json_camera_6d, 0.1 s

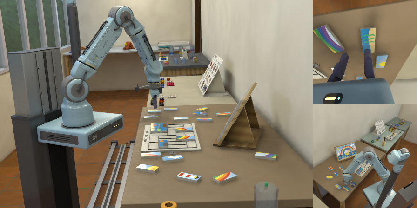R -9 0 1938, 3 97 25, -8 -25 97, 41. Base. Camera 532, -4 -97 -25
{"arm": {"position": [-0.009, 0.000, 1.938], "rotation": [-0.997, 0.051, -0.065, -0.076, -0.250, 0.965], "gripper": 0.041}, "base": [0.000, 0.000, 0.000]}

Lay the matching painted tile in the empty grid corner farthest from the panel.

{"arm": {"position": [-0.010, 0.004, 1.966], "rotation": [-0.997, 0.028, 0.073, 0.064, -0.252, 0.966], "gripper": 0.041}, "base": [0.000, 0.000, 0.000]}
